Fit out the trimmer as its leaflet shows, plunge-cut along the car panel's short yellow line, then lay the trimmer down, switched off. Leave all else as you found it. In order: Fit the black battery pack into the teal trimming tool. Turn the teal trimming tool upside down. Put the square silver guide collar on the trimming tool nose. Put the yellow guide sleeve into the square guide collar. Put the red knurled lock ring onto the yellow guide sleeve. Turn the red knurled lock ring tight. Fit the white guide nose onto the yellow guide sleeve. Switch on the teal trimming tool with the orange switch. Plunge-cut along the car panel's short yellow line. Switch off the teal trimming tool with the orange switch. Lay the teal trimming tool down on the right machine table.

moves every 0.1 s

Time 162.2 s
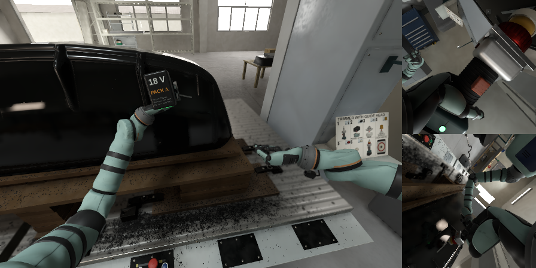C535 R545582348451509587413500451000t518537567i515541605m505536563e628560264 L474541378518408535402480498020t512489607i521452599m504459598e426613299 E511534

L490494499
L491494499
L491494499
L491494499
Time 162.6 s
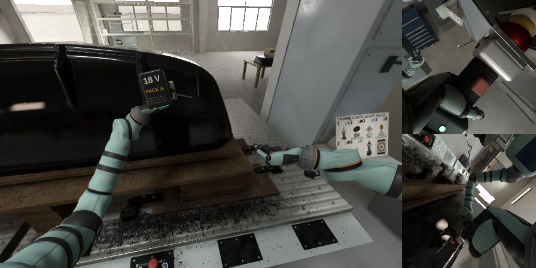C535 R545582348451509587413500451000t518537567i515541605m505536563e628560264 L470540378518408535402480498020t512489607i521452599m504459598e424613299 E511534

L491494499
L491494499
L493494499
L495495500
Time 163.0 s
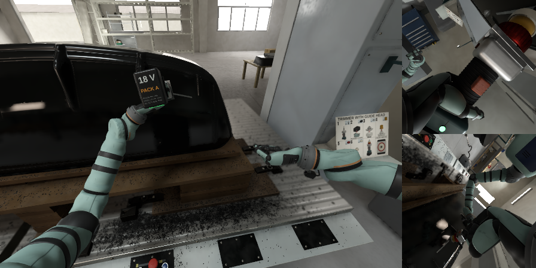C535 R545582348451509587413500451000t518537567i515541605m505536563e628560264 L468540377518408535402480498020t512489607i521452599m504459598e422612298 E511534

L496495500
hold
hold
hold
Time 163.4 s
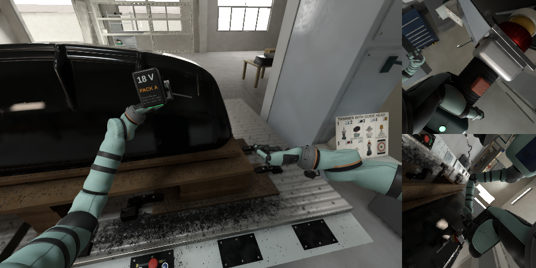C535 R545582348451509587413500451000t518537567i515541605m505536563e628560264 L467540377518408535402480498020t512489607i521452599m504459598e422612298 E511534

hold
L497496500
L496495500
L497495499
